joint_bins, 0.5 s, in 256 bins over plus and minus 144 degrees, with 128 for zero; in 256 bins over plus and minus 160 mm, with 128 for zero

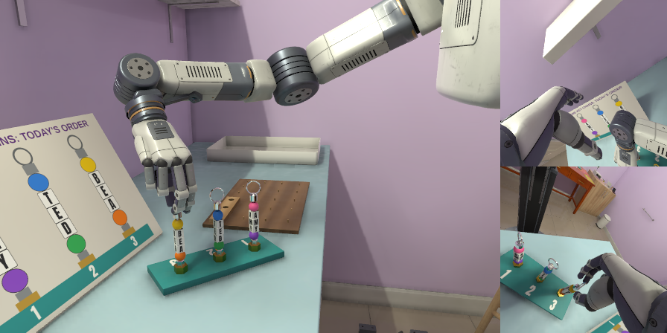R joints 61 10 -63 61 92 -94 -91, 531 1 142, 1 1 -100, -73 69 0, 24, tips 15 26 124, 24 67 125, 7 64 125, -9 40 66, -21 39 59. L joints 102 10 -71 76 62 -97 61, 625 -19 495, 0 0 -100, -100 0 0, 96, tips 15 12 123, 21 -106 124, 4 -106 125, -13 -107 122, -28 -104 102. Torso joints 790. Camera 281 565 364, 21 -94 -26, -98 -21 -2

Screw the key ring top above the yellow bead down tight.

138 118 109 113 135 118 93 19 128 137 126 127 122 126 128 124 127 127 128 127 128 129 127 128 128 128 128 128 128 128 255 128 128 128 128 128 128 128 128 128 128 128 128 128 128 128 128
